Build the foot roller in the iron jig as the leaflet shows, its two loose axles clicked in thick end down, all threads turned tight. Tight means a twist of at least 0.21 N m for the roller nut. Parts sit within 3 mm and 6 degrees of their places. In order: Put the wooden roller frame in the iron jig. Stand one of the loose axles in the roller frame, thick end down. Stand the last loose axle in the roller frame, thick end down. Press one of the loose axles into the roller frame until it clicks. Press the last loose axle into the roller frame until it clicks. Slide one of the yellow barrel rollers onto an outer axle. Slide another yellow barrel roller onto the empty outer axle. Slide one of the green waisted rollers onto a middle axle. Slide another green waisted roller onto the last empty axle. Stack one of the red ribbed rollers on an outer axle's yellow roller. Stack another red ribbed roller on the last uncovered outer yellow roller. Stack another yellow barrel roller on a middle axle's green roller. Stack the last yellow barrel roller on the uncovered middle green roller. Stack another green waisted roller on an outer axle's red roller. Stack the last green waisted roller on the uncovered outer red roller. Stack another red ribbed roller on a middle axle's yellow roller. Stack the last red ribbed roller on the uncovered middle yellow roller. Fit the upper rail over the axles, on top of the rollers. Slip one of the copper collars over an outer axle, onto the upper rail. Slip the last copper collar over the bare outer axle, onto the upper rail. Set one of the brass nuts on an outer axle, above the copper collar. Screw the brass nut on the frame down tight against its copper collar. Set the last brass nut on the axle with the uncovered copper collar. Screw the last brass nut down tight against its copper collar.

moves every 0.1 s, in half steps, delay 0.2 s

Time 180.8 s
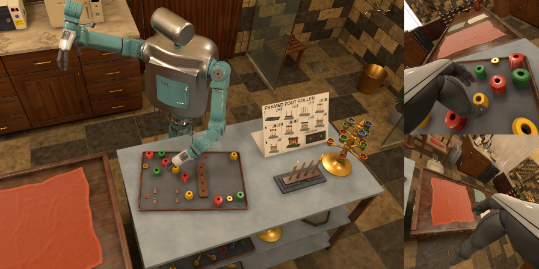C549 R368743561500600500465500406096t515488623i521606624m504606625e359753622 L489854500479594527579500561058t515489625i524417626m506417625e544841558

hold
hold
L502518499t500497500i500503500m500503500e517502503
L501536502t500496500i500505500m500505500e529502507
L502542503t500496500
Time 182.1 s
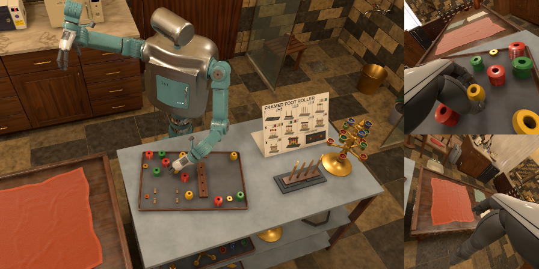C549 R368743561500600500465500406096t515488623i521606624m504606625e359753622 L490863501479594527579500561035t515480625i524430626m506429625e548842561

Lt500496499i500502499m500501499
Lt501488497i499505498m500504498
Lt501479495i499507497m500506497
Lt502479495i499509498m500508497
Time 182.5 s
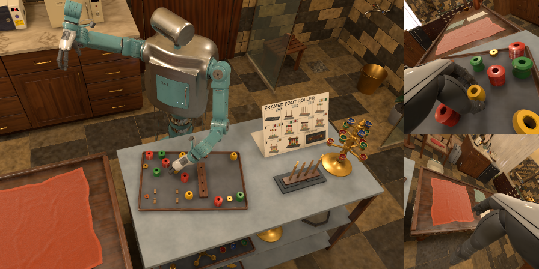C549 R368743561500600500465500406096t515488623i521606624m504606625e359753622 L490863501479594527579500561033t515479624i524432625m506431625e548842561

Li499510498m500509497
L502496499
L502480499
L508458494500502500500
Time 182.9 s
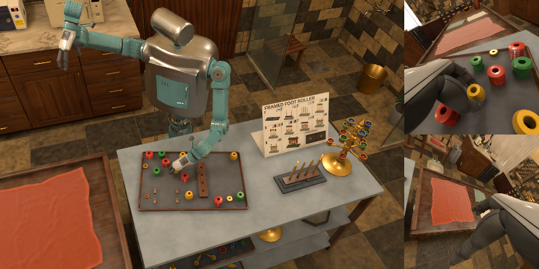C549 R368743561500600500465500406096t515488623i521606624m504606625e359753622 L490862501479594527579500561031t515477624i524432625m506431625e548842561

L535438484500508500500
L564424474500512500500
L585422465500518500500
L593426459500520500500e576436437
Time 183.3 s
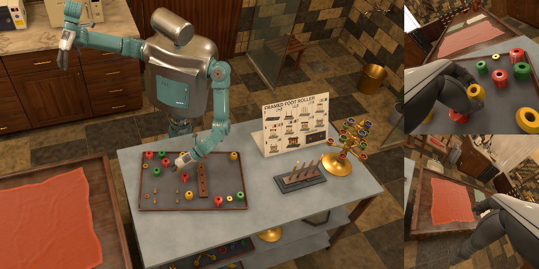C549 R368743561500600500465500406096t515488623i521606624m504606625e359753622 L497850497481594528582500557031t515477624i524432625m507431625e552838554

L595428458500520500500e591420439
L598428459502520499500e590408447
L596428460503520501500e575404454
L596428460501520502500e563400461
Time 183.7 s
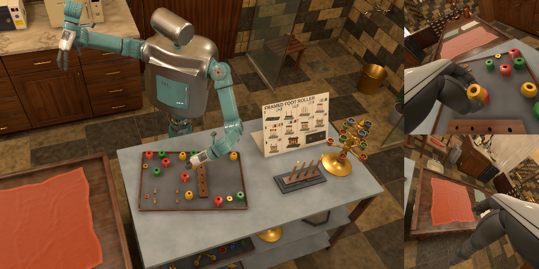C549 R368743561500600500465500406096t515488623i521606624m504606625e359753622 L517835489485594530590500544031t515477624i524432625m507431625e569822542

L597430462500518500500e548400468
L600430462500514500500e539398472
L603434467500508500500e532406479
L609440473500500500500e524416486
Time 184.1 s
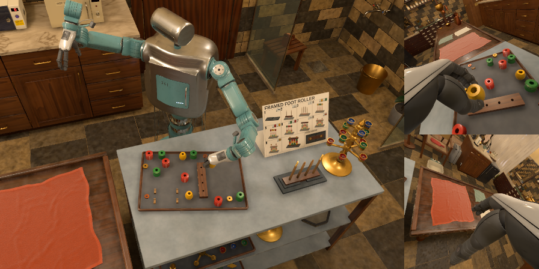C549 R368743561500600500465500406096t515488623i521606624m504606625e359752623 L542817480489594533595500531031t515477624i524432625m507431625e580800534

L615448481499490498500
L618452489499482498500
L620462496499472498500
L624468501500464500500
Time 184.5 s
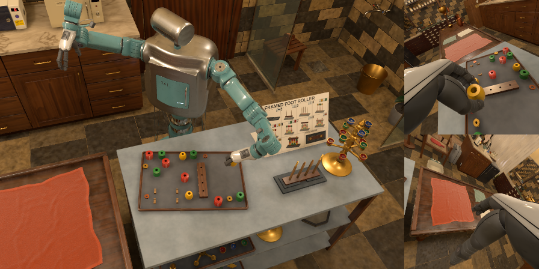C549 R368743561500600500465500406096t515488623i521606624m504606625e359753622 L566806476486594531592501540031t515477624i524432625m507431625e585785533

L626476509502454499500
L626482516501446497500
L624490523499440498500
L620496528500436500500
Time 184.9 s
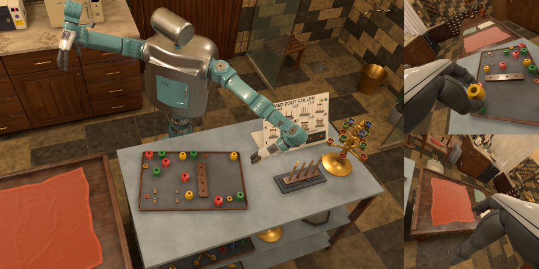C549 R368743560500600500465500406096t515488623i521606624m504606625e359753622 L590802478477594526576500566031t515477624i524432625m507431625e594779540

L618500532500434500500e574484593
L615498531499434498500e568448606
L612496531499434498500e553424601
L609502530500434500500
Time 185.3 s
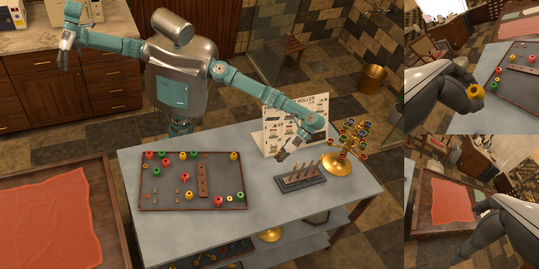C549 R368743560500600500465500406096t515488623i521606624m504606625e359753622 L615802484468594512536500593031t515477624i524432625m507431625e610775559

L607528530500438500500
L592552525500448500500
L556560515500466500500
L522550507t503480495i498511497
